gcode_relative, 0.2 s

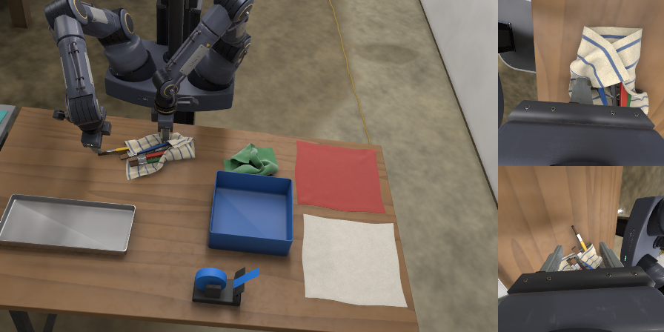R 504 -157 114, -47 0 -88, -88 0 47, 70. L 371 20 15, 0 0 -100, 99 11 1, 0. Base. Camera 1624 181 1248, -68 7 -73, -3 99 12

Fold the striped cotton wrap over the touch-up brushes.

T2 G91 G1 X-1.8 Y0.1 Z-0.1 A0.0 B0.0 C0.0 S2.2
